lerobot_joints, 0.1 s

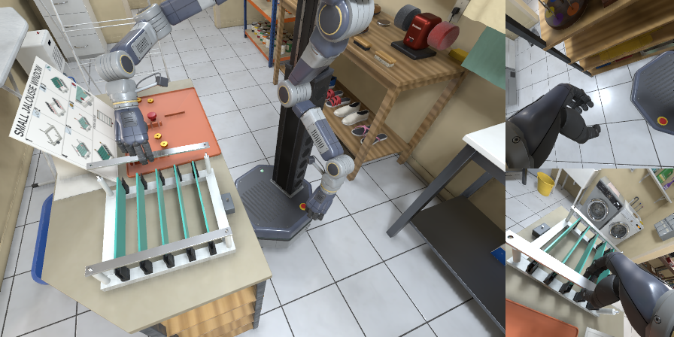R joints 19 69 -78 64 81 -57 -31, 586 3 1014, 4 -2 -100, 38 93 0, 17, tips 16 30 124, 24 62 125, 7 62 125, -10 40 59, -20 38 56. L joints 87 -20 -9 85 10 -63 -83, 151 349 705, -42 0 -91, -91 0 42, 38, tips 15 -20 124, 21 -73 125, 4 -74 125, -12 -74 122, -28 -76 110. Torso joints 704. Base. Camera 693 568 1547, -43 -48 -77, -75 66 1
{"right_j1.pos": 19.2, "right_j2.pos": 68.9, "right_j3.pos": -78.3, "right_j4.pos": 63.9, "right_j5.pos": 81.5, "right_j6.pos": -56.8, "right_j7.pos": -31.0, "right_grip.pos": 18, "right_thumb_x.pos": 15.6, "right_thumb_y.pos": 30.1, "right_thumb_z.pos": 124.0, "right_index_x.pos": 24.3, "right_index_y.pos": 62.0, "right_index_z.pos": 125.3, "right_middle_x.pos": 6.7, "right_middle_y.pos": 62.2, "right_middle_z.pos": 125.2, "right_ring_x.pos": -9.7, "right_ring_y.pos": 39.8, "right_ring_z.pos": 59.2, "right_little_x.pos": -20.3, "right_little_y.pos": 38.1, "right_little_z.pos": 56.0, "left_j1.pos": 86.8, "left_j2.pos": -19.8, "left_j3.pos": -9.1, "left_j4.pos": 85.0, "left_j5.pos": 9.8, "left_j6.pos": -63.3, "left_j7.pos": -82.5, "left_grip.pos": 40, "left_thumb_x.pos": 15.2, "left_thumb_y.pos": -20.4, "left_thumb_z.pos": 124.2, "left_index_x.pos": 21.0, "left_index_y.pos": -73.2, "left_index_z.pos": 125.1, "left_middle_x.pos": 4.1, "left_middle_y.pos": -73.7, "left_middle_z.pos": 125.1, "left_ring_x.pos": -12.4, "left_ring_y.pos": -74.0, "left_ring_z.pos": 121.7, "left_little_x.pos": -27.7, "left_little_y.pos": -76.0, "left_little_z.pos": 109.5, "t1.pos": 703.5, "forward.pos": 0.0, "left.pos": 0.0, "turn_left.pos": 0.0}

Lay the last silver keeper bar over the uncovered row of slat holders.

{"right_j1.pos": 18.8, "right_j2.pos": 67.8, "right_j3.pos": -78.8, "right_j4.pos": 63.3, "right_j5.pos": 79.8, "right_j6.pos": -54.9, "right_j7.pos": -30.1, "right_grip.pos": 2, "right_thumb_x.pos": 17.2, "right_thumb_y.pos": 46.7, "right_thumb_z.pos": 118.2, "right_index_x.pos": 22.7, "right_index_y.pos": 53.1, "right_index_z.pos": 122.5, "right_middle_x.pos": 5.6, "right_middle_y.pos": 54.1, "right_middle_z.pos": 121.8, "right_ring_x.pos": -9.9, "right_ring_y.pos": 40.0, "right_ring_z.pos": 58.6, "right_little_x.pos": -19.6, "right_little_y.pos": 38.0, "right_little_z.pos": 56.4, "left_j1.pos": 86.8, "left_j2.pos": -19.8, "left_j3.pos": -9.0, "left_j4.pos": 85.0, "left_j5.pos": 9.9, "left_j6.pos": -63.3, "left_j7.pos": -82.6, "left_grip.pos": 40, "left_thumb_x.pos": 15.3, "left_thumb_y.pos": -20.1, "left_thumb_z.pos": 124.2, "left_index_x.pos": 21.0, "left_index_y.pos": -73.7, "left_index_z.pos": 125.9, "left_middle_x.pos": 4.1, "left_middle_y.pos": -73.6, "left_middle_z.pos": 125.1, "left_ring_x.pos": -12.4, "left_ring_y.pos": -73.8, "left_ring_z.pos": 121.7, "left_little_x.pos": -27.6, "left_little_y.pos": -76.5, "left_little_z.pos": 109.6, "t1.pos": 703.6, "forward.pos": 0.0, "left.pos": 0.1, "turn_left.pos": 0.0}
